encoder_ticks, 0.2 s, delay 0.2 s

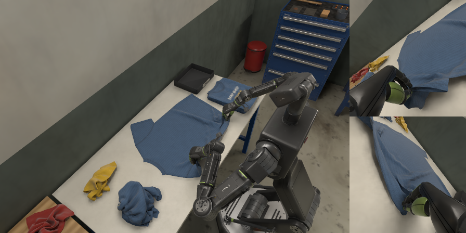R joints 48 70 -76 113 61 -35 8, 417 -247 20, 0 0 -100, 76 65 0, 0, tips 15 44 125, 23 50 126, 5 47 126, -12 47 121, -27 49 109. L joints 34 57 -49 143 29 -97 74, 368 215 123, 0 0 -100, -98 -18 0, 0, tips 15 -42 123, 21 -55 125, 4 -54 125, -12 -51 122, -28 -53 110. Torso joints 438. Base. Camera -40 863 1294, 45 -52 -73, -80 -60 -6
2591,2839,1185,3333,2743,1645,2140,0,15,44,125,23,50,126,5,47,126,-12,47,121,-27,49,109,2437,2695,1490,3669,2375,941,2895,0,15,-42,123,21,-55,125,4,-54,125,-12,-51,122,-28,-53,110,438,0,0,2048

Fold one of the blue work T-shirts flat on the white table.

2587,2864,1193,3350,2758,1676,2131,0,15,42,124,22,52,125,4,53,126,-12,53,121,-28,56,110,2437,2695,1490,3670,2375,941,2895,0,16,-48,121,20,-50,123,4,-53,124,-12,-51,122,-27,-53,109,438,0,0,2048
